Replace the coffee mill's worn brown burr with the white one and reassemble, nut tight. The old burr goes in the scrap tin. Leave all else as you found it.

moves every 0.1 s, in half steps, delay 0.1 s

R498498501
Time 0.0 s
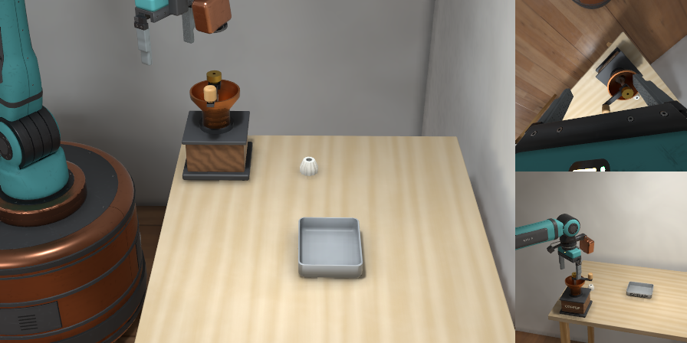C532 R454668623500600500560500580110

R504494502500514500500
R514490502500536500460
R524490504500564500460
R528494505500586500460
R527498503500598500473
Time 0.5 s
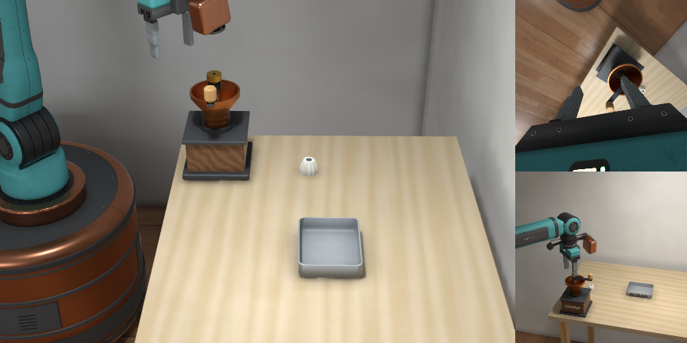C532 R457667623500600500577500564070

R525500503500602500500
R525502504500602500500
R524502504500602500500
R524502504500602500500
R522504502500602500500
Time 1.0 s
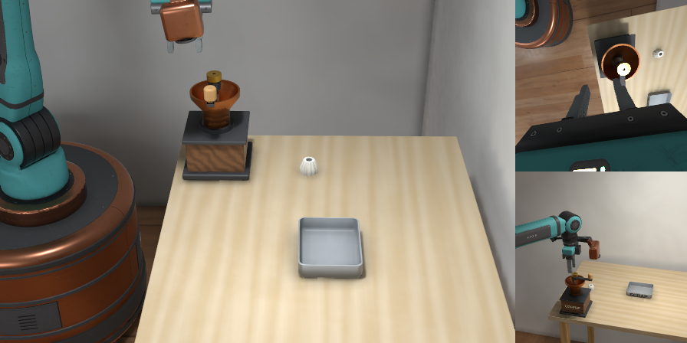C532 R462667623500600500600500493043

R523504503500604500500
R521506502500604500500
R521504503500604500500
R521506502500602500500
R523506503500602500500
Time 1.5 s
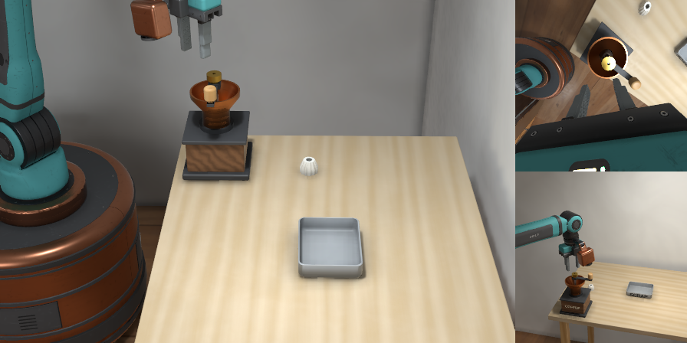C532 R467669623500600500567500425043

R523508503500602500500
R525510504500602500500
R525512503500602500500
R524518503500588500500
R520522503500562500500
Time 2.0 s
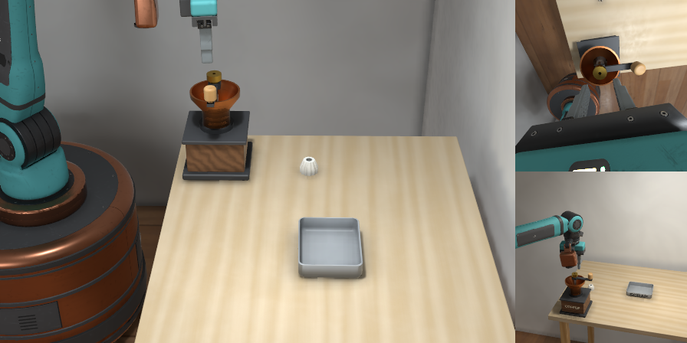C532 R473671624500600500497500400043

R512520503500534500500
R505512503500514500500
hold
hold
hold
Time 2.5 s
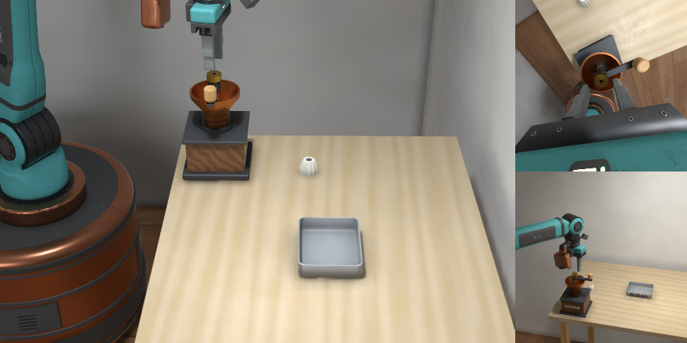C532 R475675624500600500475500403043

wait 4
R496496501
hold
hold
R499496502
hold
hold
R498500500
R498512500
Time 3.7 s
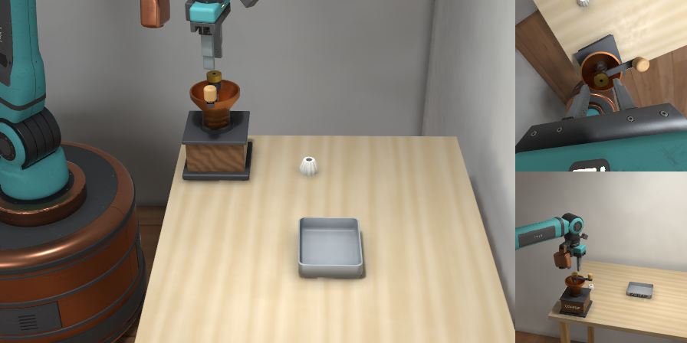C532 R475674624500600500475500403043

R498526500
R499538502
R499540502
R499534502
R500522500
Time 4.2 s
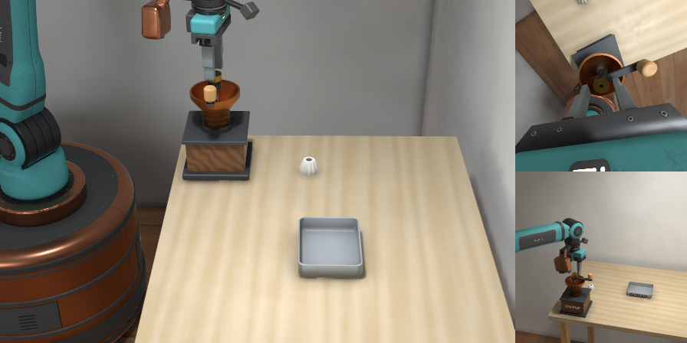C532 R475681624500600500475500403043

R498512500
hold
hold
R499496502500500500460
R499496502500500500460
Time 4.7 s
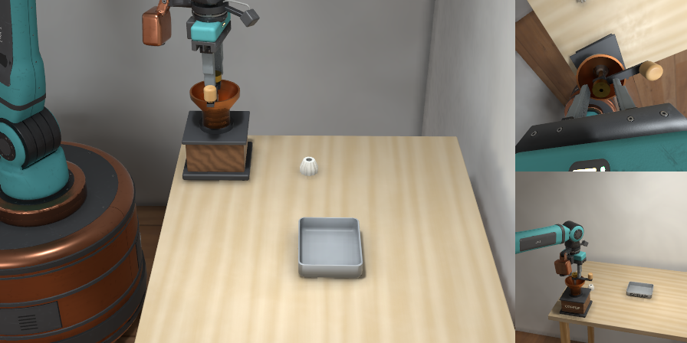C532 R475683624500600500475500403043

R499496502500500500465
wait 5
R499498502500472500500
R500498502500442500500
R500498502500404500500
R500496502500380500500
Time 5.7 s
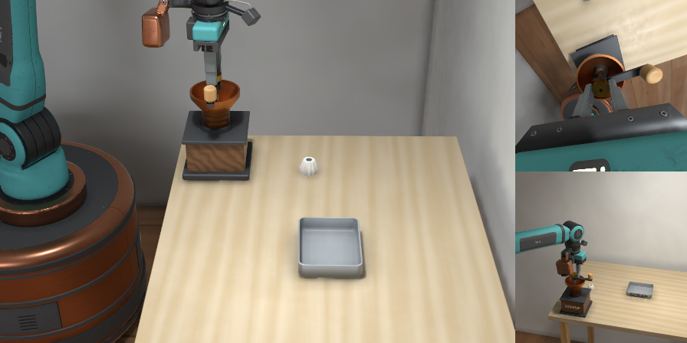C532 R475683624500600500488500401028

R500496502500364500500
R499496504500360500500
R498496504500360500500
R499496504500360500500
R498496504500358500500
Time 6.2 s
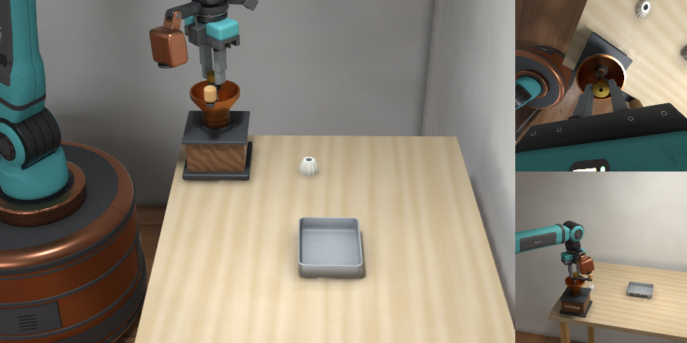C532 R475683624500600500573500432028

R499496503500358500500
R499496504500358500500
R498496504500360500500
R498496504500360500500
R499496504500360500500
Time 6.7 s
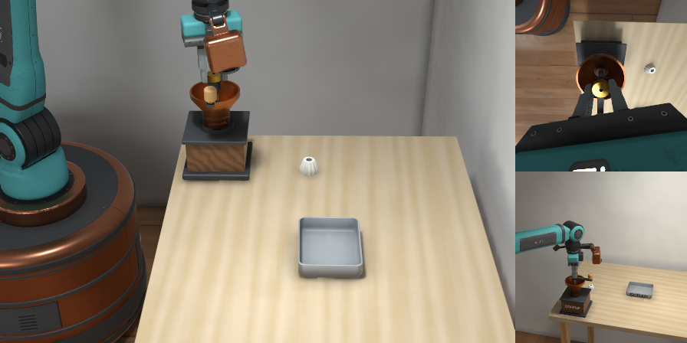C532 R475683624500600500596500529028

R498496504500358500500
R497496503500358500500
R498496504500358500500
R497496504500360500500
R497496503500360500500
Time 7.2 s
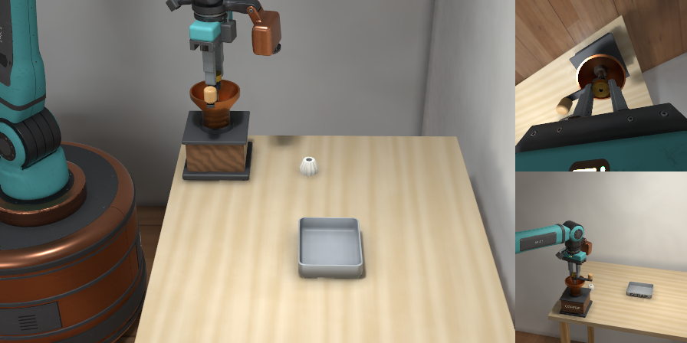C532 R475683624500600500523500597028

R498496502500360500500
R497496504500358500500
R497496503500358500500
R498496503500360500500
R497496503500360500500
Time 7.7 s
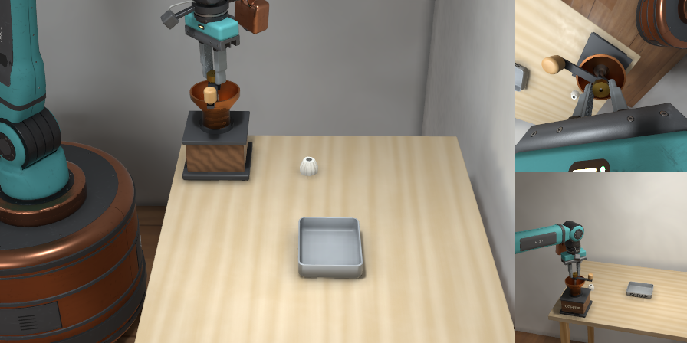C532 R475683624500600500428500569028

R498496501500360500500
R499496503500362500500
R498496502500378500500
R498496502498402500500
R499496502498438499500
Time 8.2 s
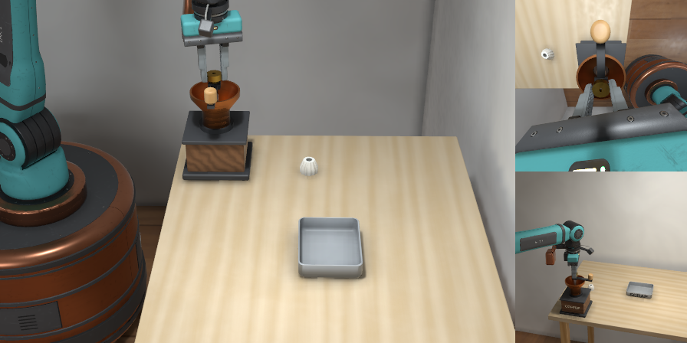C532 R475683624500600500403500474028

hold
R499496502
hold
R499496502500500500500
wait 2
R499496502500500500510
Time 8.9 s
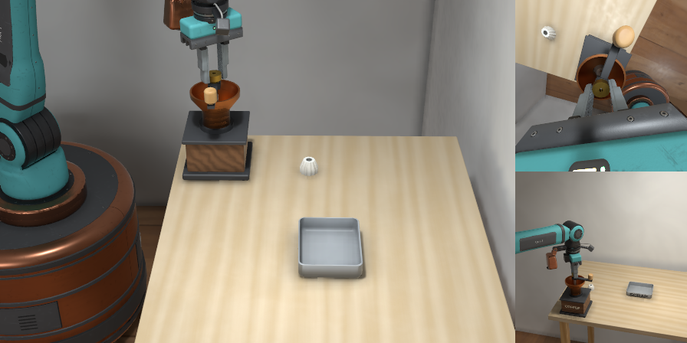C532 R475683624500600500414500449028

hold
R499498502500506500500
R499498502500528500500
R497498501500558500500
R497498501500594500500
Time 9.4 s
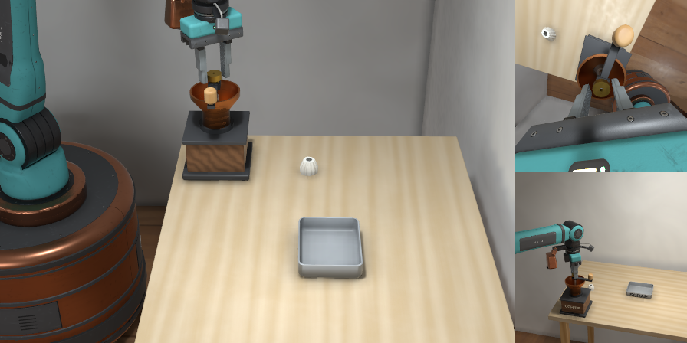C532 R475683624500600500412500453038

R497498501500618500500
R500498502500634500500
R500498502500638500500
R498498500500640498500
R498498501499640498500
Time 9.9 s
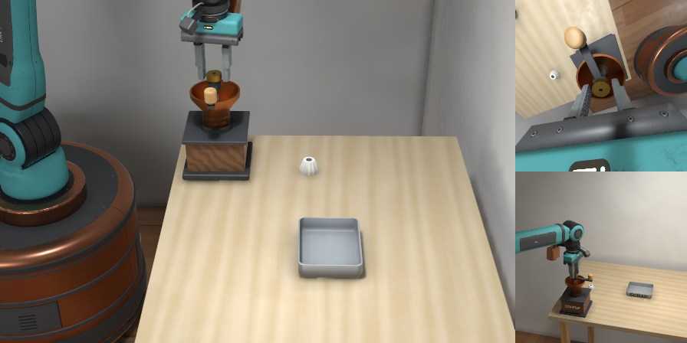C532 R475683624500600500406500534038

R498498501499640498500
R499498501501640499500
R499498502501640498500
R497496501500640500500
R498496502500638500500
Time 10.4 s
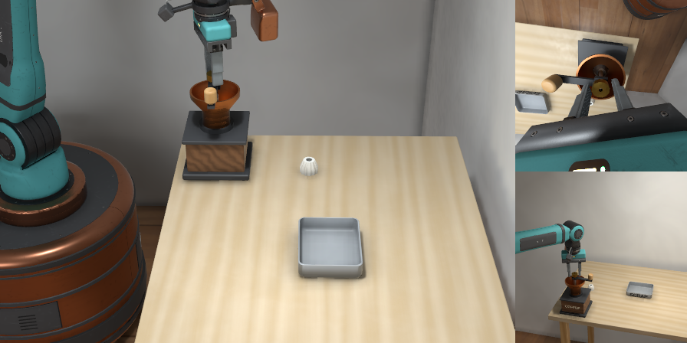C532 R475683624500600500482500598038

R498498502500638500500
R498498500500638500500
R498498501500640500500
R498498501500640500500
R499498502500640500500
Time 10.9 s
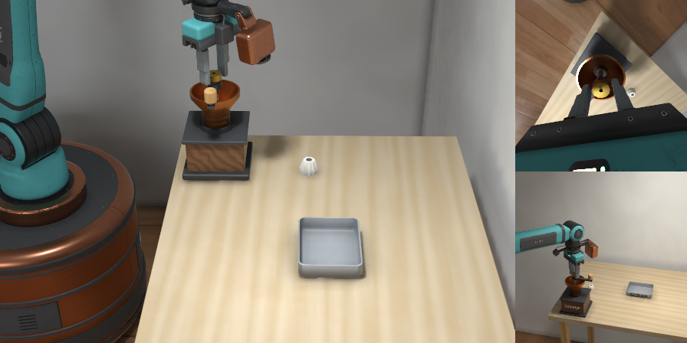C532 R475683624500600501575499566038

R499498502499640502500
R499496502499640502500
R500498502500640502500
R498498502500638500500
R498498501500638500500
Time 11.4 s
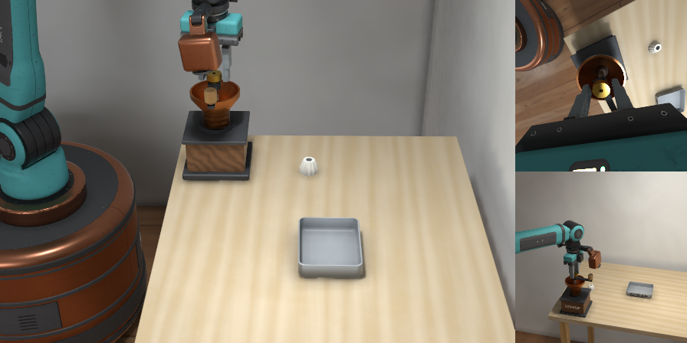C532 R475683624500600500595500468038

R498498501500638500500
R499496501500640500500
R499498502500636500500
R497496501500622500500
R498498500500598500500
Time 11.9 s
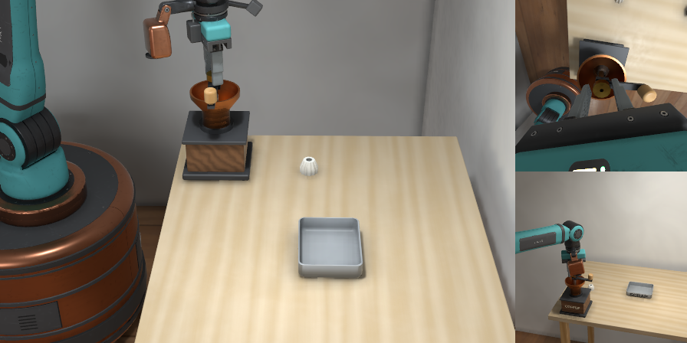C532 R475683624500600500520500402038

R498498500500562500500
hold
hold
R499496502502500500462
hold
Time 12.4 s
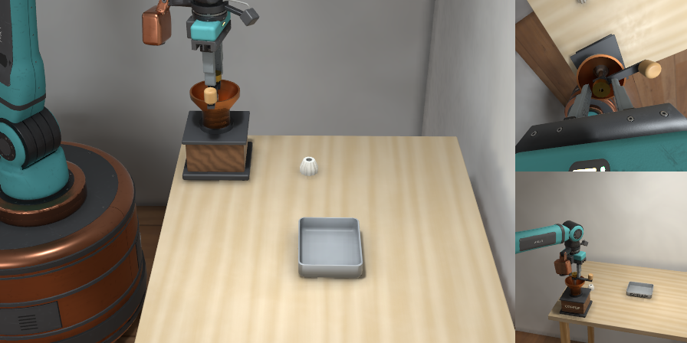C532 R475683624500600500475500403038

hold
R499498502500500500500
R499498502500496500500
R499498502500472500500
R499498502500442500500
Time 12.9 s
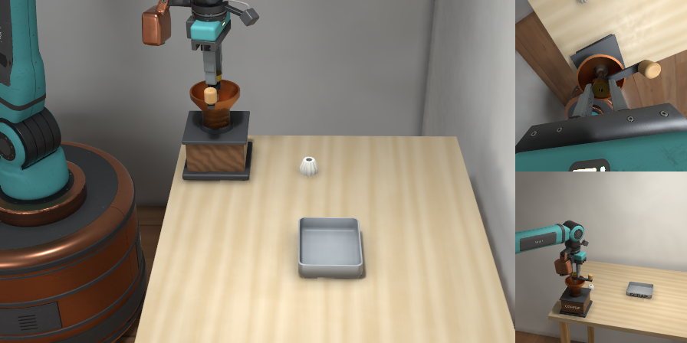C532 R475683624500600500476500403028

R498498502500406500500
R498498502500380500500
R500498502500364500500
R500498502498360500500
R498498504498360499500
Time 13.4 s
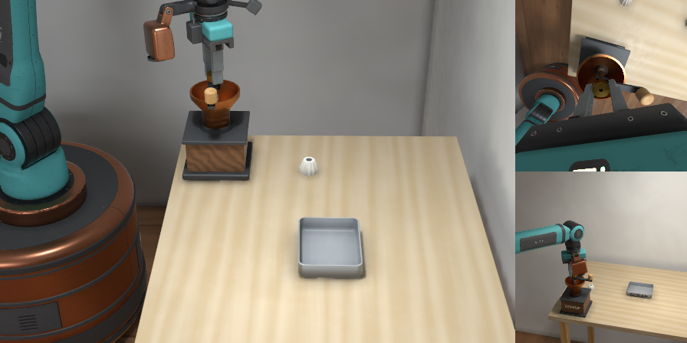C532 R475683624500600500549500413028

R498498503498360499500
R498498504500358500500
R499498503500358500500
R499498503500358500500
R498498504500360500500
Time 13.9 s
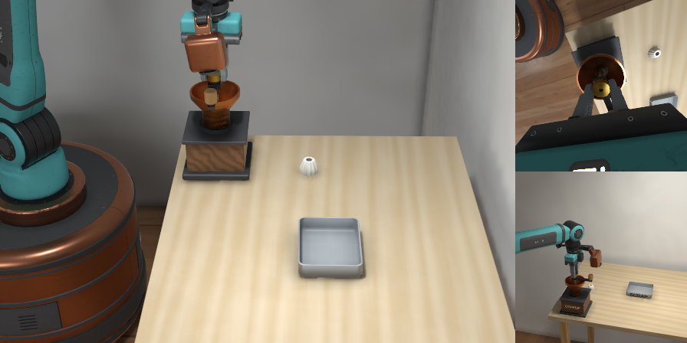C532 R475683624500600500600500498028

R498498504500360500500
R499498504500360500500
R498496504500358500500
R497496503500358500500
R498496504500358500500
